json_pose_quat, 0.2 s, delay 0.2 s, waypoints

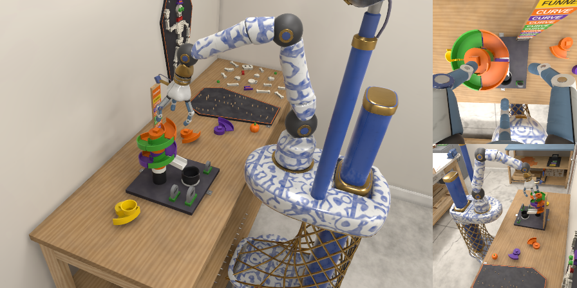R 512 108 300, 22 5 -97, -50 -85 -16, 96, tips 0 -60 147, 46 27 147, -47 27 147. Base. Camera -28 1091 999, 28 -75 -59, -93 -38 5
{"arm": {"position": [0.512, 0.108, 0.300], "rotation": [0.056, -0.956, 0.269, -0.099], "gripper": 0.096, "thumb": [0.000, -0.060, 0.147], "index": [0.046, 0.027, 0.147], "middle": [-0.047, 0.027, 0.147]}, "base": [0.000, 0.000, 0.000]}

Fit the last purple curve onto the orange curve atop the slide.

{"arm": {"position": [0.501, 0.013, 0.296], "rotation": [0.026, -0.982, 0.177, -0.064], "gripper": 0.093, "thumb": [0.000, -0.055, 0.147]}}
